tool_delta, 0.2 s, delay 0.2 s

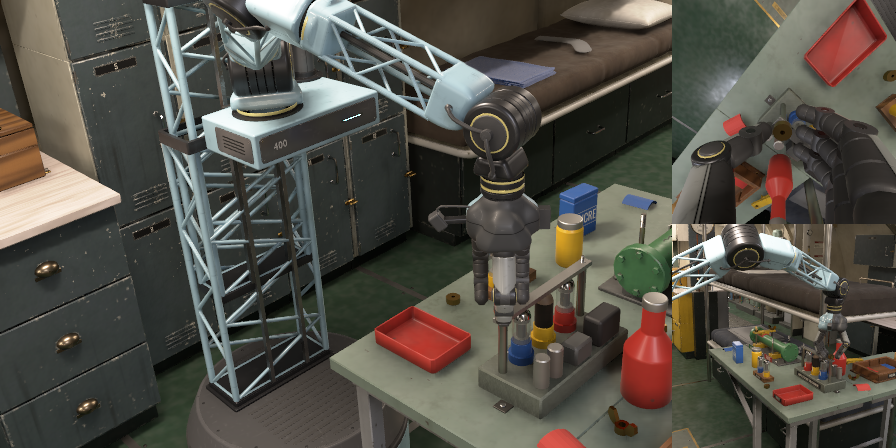R 186 656 1007, 0 100 0, 14 0 99, 32, tips 0 -29 176, 30 24 177, 0 26 178, -30 25 178. Camera 826, -4 45 89, 100 9 0

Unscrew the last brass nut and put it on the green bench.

R501498499500500586501t500499500i500502500m500500500r500501501
